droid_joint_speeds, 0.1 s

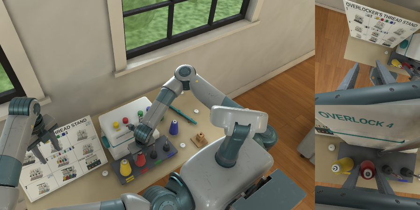R joints 96 -1 -108 113 -101 75 -63, 445 107 112, 17 -1 -98, 0 -100 1, 49. L joints 132 71 -108 106 -71 108 -120, 484 480 403, 0 0 -100, 41 -91 0, 58. Torso joints 670. Base. Camera -146 424 1204, 56 -40 -72, -56 -83 3

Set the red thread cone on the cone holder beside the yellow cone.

[-0.05, 0.00, -0.04, -0.03, -0.05, -0.02, -0.01, 0.70, 0.00, 0.00, 0.00, 0.00, 0.00, 0.00, 0.00, 0.55, 0.000, 0.000, 0.000, 0.00]
